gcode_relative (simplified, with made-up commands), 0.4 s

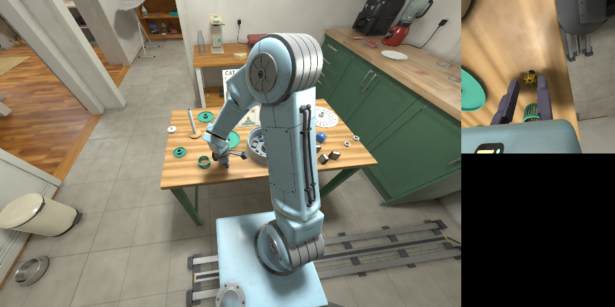R 393 146 904, -2 -18 -98, -99 12 0, 31. Base. Camera 14 176 1491, 60 -7 -80, -12 -99 0

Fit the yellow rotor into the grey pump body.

G91 G1 X2.7 Y0.0 Z-10.9 A0.0 B0.1 C0.4 S31.1
